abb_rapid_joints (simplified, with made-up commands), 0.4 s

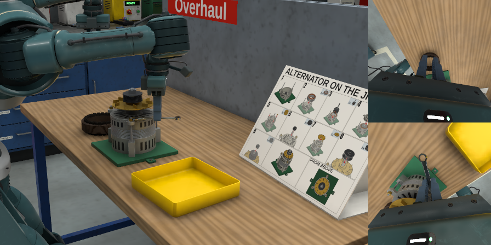R joints 99 28 -104 105 -84 79 -78, 426 -80 136, 0 0 -100, -46 -89 0, 9. L joints 121 76 -106 108 -79 101 -83, 390 387 257, -1 0 -100, 90 -43 -1, 14. Torso joints 406. Base. Camera -105 -1289 547, 43 85 -31, 89 -45 1
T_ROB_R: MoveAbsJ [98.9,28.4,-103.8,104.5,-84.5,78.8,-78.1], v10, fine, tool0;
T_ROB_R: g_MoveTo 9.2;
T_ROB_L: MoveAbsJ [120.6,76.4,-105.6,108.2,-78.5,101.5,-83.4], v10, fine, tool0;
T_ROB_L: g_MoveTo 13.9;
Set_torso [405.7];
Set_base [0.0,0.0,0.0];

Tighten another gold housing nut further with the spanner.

T_ROB_R: MoveAbsJ [98.9,28.4,-103.8,105.9,-84.7,78.7,-76.9], v20, fine, tool0;
T_ROB_R: g_MoveTo 0.0;
Set_base [-0.1,-0.2,0.0];
